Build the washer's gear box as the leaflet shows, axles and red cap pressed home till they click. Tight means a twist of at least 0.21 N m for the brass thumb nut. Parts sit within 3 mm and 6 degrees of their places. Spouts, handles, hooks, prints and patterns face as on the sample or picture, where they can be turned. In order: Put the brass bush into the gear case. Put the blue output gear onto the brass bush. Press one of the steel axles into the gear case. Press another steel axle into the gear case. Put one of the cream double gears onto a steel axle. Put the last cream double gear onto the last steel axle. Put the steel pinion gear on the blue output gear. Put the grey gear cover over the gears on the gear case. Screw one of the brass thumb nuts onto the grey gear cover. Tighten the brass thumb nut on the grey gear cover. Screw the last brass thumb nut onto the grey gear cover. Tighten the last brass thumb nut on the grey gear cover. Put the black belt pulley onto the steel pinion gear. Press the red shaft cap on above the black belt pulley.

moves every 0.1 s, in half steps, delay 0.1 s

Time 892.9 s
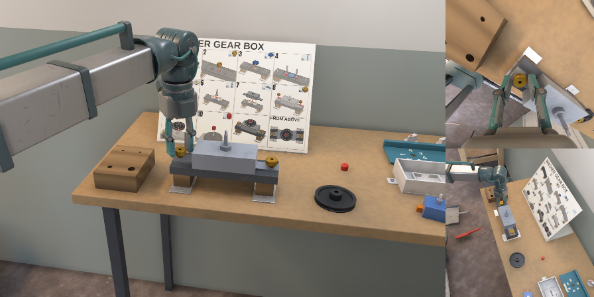C529 R477606444500600500578500562033e463551423

R500500500500350500500
R500500500500348500500
R500500500500348500500
R500502500500348500500
R500502500500350500500
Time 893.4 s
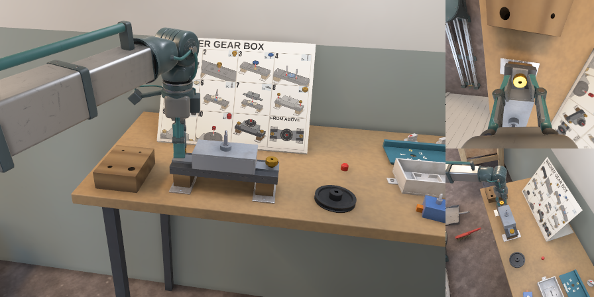C529 R477606444500600500487500599033e464551423

R500500500500350500500
R500500500500350500500
R500500500499350498500
R500500500499350498500
R500500500500348500500
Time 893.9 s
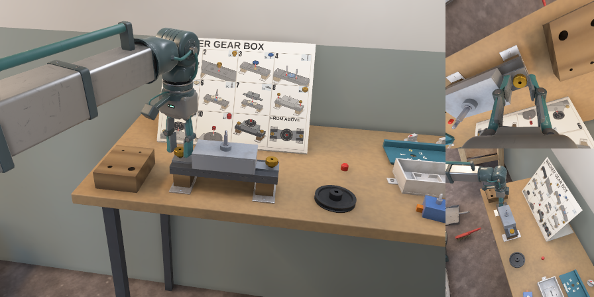C529 R477606444500600500408500539033e464551423

R500500500500348500500
R500500500500348500500
R500500500500350500500
R500500500500350500500
R500500500500350500500
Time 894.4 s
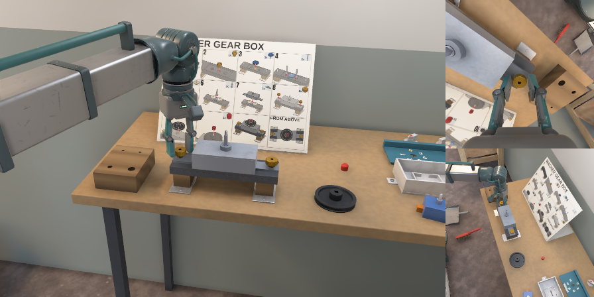C529 R477606444500600500419500441033e464551423

R500500500500350500500
R500500500500350500500
R500500500500348500500
R500500500500348500500
R500500500500356500500
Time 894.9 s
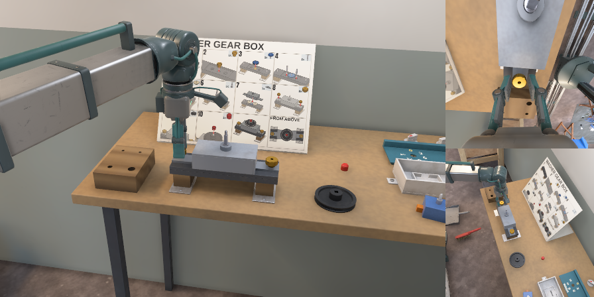C529 R477606444500600500509500400033e464551423

R500500500500396500500
R500500500500440500500
hold
R500500500500492500467
hold
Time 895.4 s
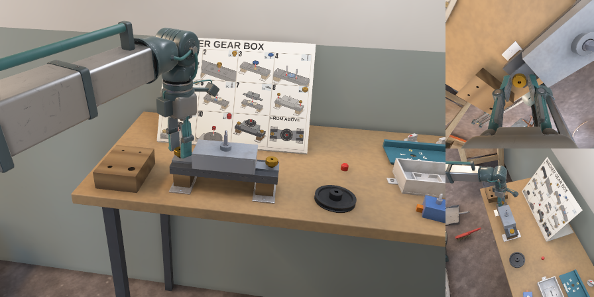C529 R477606444500600500569500427033e464551423

hold
hold
hold
hold
hold
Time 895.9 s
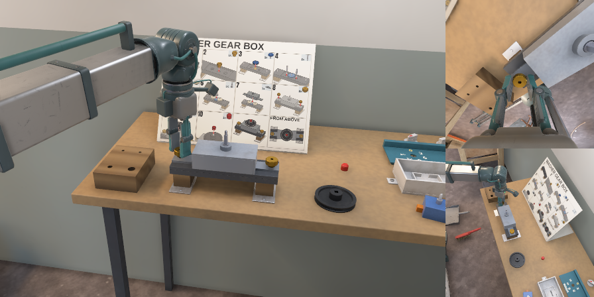C529 R477606444500600500569500428027e464551423

hold
R500500500500546500500
R500500500500592500500
R500500500500628500500
R500500500500642500500
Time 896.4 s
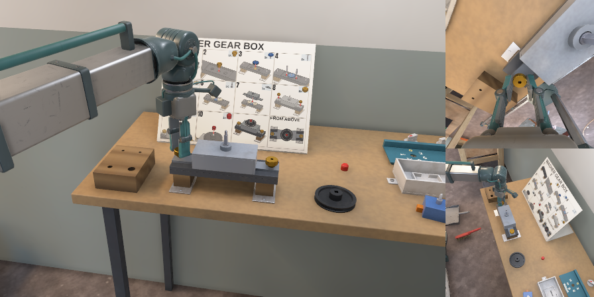C529 R477606444500600500554500416026e464551423

R502500499500646500500
R502500499500650500500
R502500499500650500500
R502500499500650500500
R502500499500650500500
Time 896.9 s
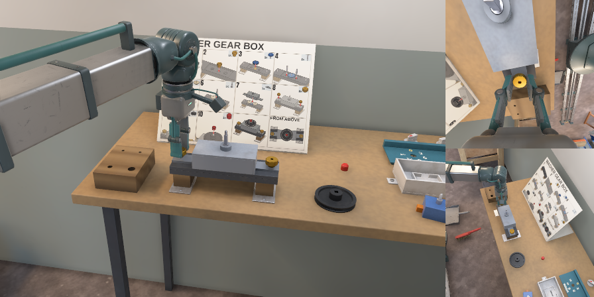C529 R477606445500600500459500409026e464551423

R502500499500652500500
R502500499500652500500
R502500499500652500500
R500500497500650500500
R500500497500650500500
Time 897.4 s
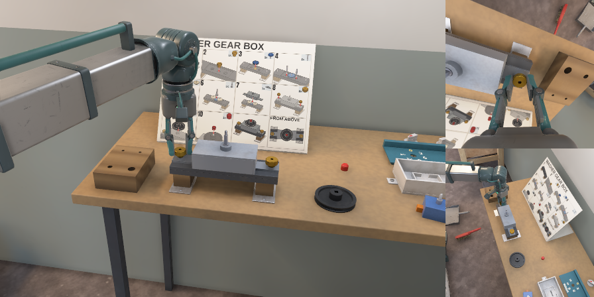C529 R477606445500600500401500489026e464551423

R500500497500650500500
R500500497500652500500
R499500498500652500500
R499500498500652500500
R499500498500650500500
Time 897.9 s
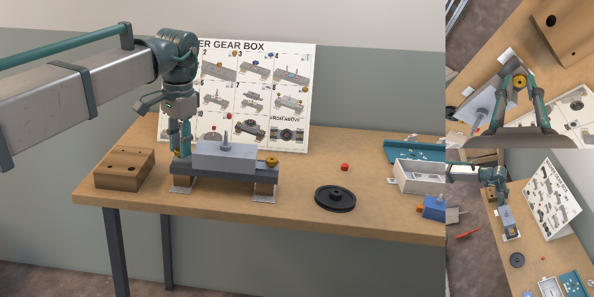C529 R477606445500600500440500580026e464551423

R499500498500650500500
R499500498500650500500
R500500500500650500500
R500500500501652502500
R500500500500652500500
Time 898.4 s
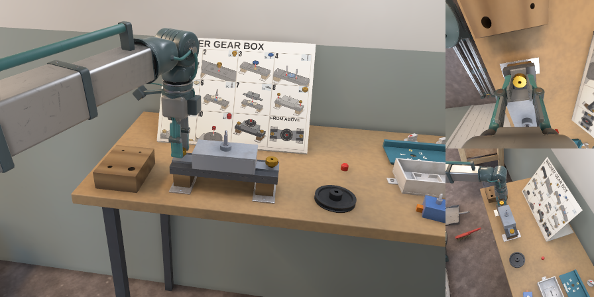C529 R477606445500600500537500593026e464551423

R500500500500652500500
R500500500500650500500
R500500500500650500500
R500500500500642500500
R500500500500606500500
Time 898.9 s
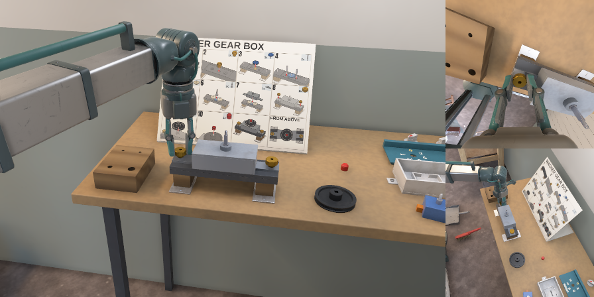C529 R477606444500600500599500515026e464551423

hold
hold
hold
hold
hold
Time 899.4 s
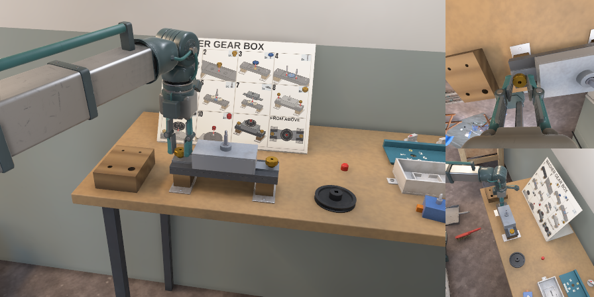C529 R477606444500600500595500470026e464551423

R500500500500500500510
R500500500500500500506
hold
hold
R500500500500494500500
R500500500500454500500
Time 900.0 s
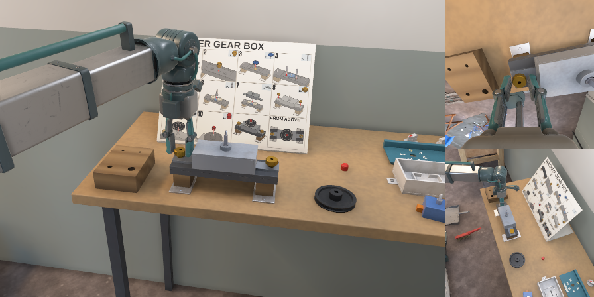C529 R477606444500600500595500470033e464551423

R500500500500410500500
R500500500500376500500
R500500500500360500500
R500500500500352500500
R500500500500350500500
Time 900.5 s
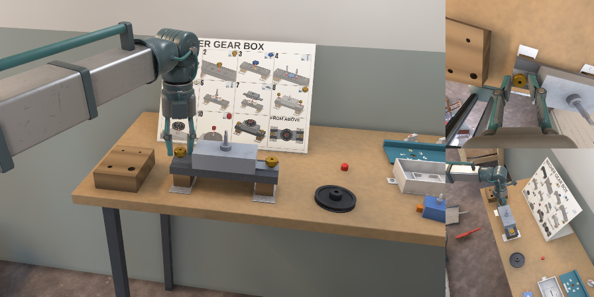C529 R477606444500600500597500526033e464551423

R500500500500350500500
R500500500500350500500
R500500500500350500500
R500500500500350500500
R500500500500350500500
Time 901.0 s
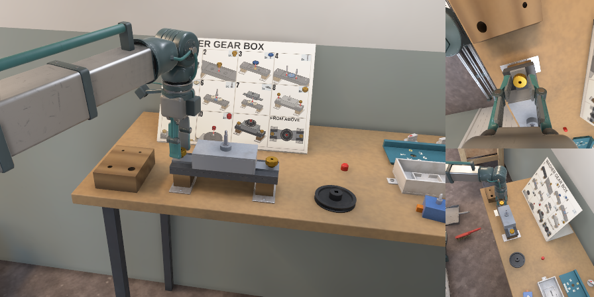C529 R477606444500600500528500596033e464551423

R500500500500348500500
R500500500500348500500
R500500500500348500500
R500500500500350500500
R500500500500350500500
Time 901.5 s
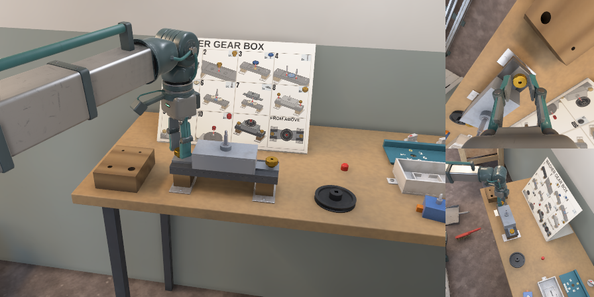C529 R477606444500600500431500573033e464551423

R500500500500350500500
R500500500500350500500
R500500500500350500500
R500500500499350498500
R500500500499348498500
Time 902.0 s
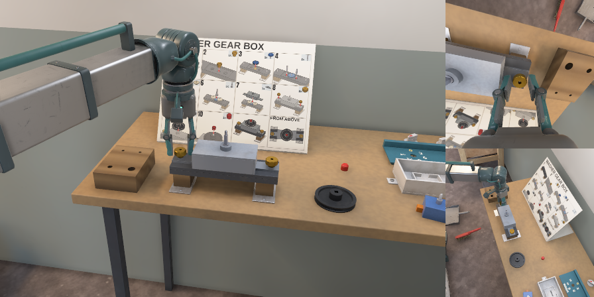C529 R477606444500600500402500479033e464551423

R500500500500348500500
R500500500500350500500
R500500500500350500500
R500500500500350500500
R500500500500348500500
